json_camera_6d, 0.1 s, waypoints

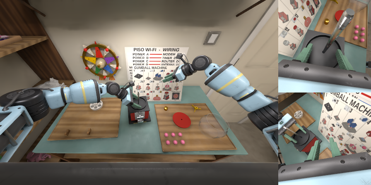R 172 -87 599, -63 26 74, 49 -60 63, 29. L -6 67 629, 69 44 58, 15 70 -70, 70. Base. Head 0 44. Camera 627, 0 -72 -70
{"right": {"position": [0.172, -0.087, 0.599], "rotation": [-0.606, -0.754, -0.253, 0.489, -0.604, 0.629], "gripper": 0.029}, "left": {"position": [-0.006, 0.067, 0.629], "rotation": [0.711, -0.568, -0.414, 0.148, 0.697, -0.701], "gripper": 0.070}, "base": [0.000, 0.000, 0.000], "head": [0.000, 0.770]}

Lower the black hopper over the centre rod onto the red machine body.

{"right": {"position": [0.172, -0.087, 0.599], "rotation": [-0.601, -0.761, -0.242, 0.501, -0.595, 0.628], "gripper": 0.029}, "left": {"position": [-0.011, 0.056, 0.618], "rotation": [0.712, -0.568, -0.413, 0.148, 0.696, -0.702], "gripper": 0.070}, "base": [0.000, 0.000, 0.000], "head": [-0.008, 0.768]}
